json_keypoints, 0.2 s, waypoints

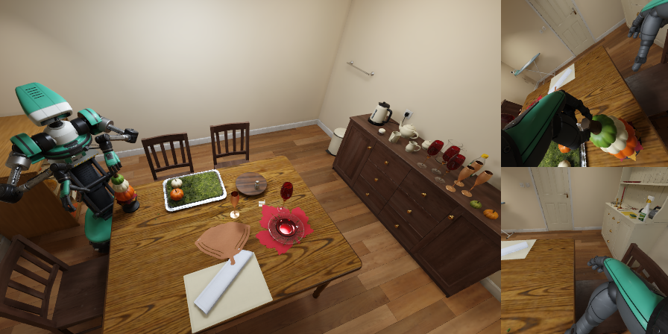R 566 -210 335, 50 30 -82, 51 -86 0, 96, tips 15 -23 117, 21 117 118, 4 117 119, -13 118 115, -28 115 95. L 539 22 360, 0 0 -100, -92 39 0, 5, tips 8 -30 124, 25 -57 126, 7 -44 69, -10 -41 62, -21 -41 56. Base. Camera 1799 -390 1414, -38 63 -68, 83 55 5
{"right": {"points": [506.3, -245.4, 433.0, 536.1, -160.1, 335.0, 595.6, -259.7, 335.2], "thumb": [14.7, -23.4, 117.1], "index": [21.0, 117.0, 117.5], "middle": [3.7, 117.1, 118.7], "ring": [-12.9, 117.5, 115.4], "little": [-28.2, 114.7, 94.5]}, "left": {"points": [538.2, 22.0, 479.9, 527.0, 26.7, 359.8, 550.2, 16.7, 359.9], "thumb": [7.9, -30.2, 123.9], "index": [24.6, -56.7, 125.7], "middle": [6.6, -44.2, 68.6], "ring": [-9.9, -41.3, 62.0], "little": [-21.2, -41.1, 55.7]}, "base": [0.0, 0.0, 0.000]}

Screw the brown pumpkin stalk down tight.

{"right": {"points": [506.0, -245.8, 433.7, 536.0, -160.9, 335.6, 595.2, -259.8, 335.8], "thumb": [15.1, -23.4, 117.3], "index": [20.9, 117.1, 117.4], "middle": [3.7, 117.1, 118.6], "ring": [-12.9, 117.6, 115.3], "little": [-28.3, 114.9, 94.6]}, "left": {"points": [538.1, 22.4, 479.7, 528.0, 26.6, 359.7, 548.7, 17.7, 359.8], "thumb": [0.3, -30.8, 123.7], "index": [31.2, -56.1, 124.6], "middle": [6.6, -44.3, 68.0], "ring": [-10.0, -41.2, 60.3], "little": [-20.9, -41.2, 55.7]}, "base": [0.4, -0.1, 0.000]}
